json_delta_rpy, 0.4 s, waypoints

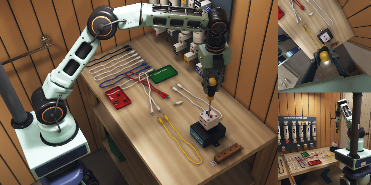R 575 -221 1178, 0 1 -100, 94 -34 0, 28. Base. Camera -26 -881 2037, 30 65 -70, 86 -50 -9

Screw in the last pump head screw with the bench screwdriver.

{"arm": {"position": {"x": -0.8, "y": -0.1, "z": 0.3}, "rotation": {"roll": -0.3, "pitch": -0.3, "yaw": 47.8}, "grip": 0.00}, "base": {"forward": 0.0, "left": 0.3, "turn_left": 0.0}}
